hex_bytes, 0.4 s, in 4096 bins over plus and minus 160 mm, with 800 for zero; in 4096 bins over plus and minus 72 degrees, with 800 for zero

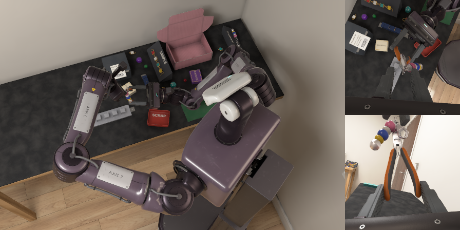R -151 1335 757, -95 -29 -15, -4 -34 94, 56. L -180 1207 709, 23 90 36, 62 15 -77, 27. Base. Camera 1521, 2 90 45, 100 -2 0

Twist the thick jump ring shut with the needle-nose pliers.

8008008008008008009377FF808803809802804DBB800800800
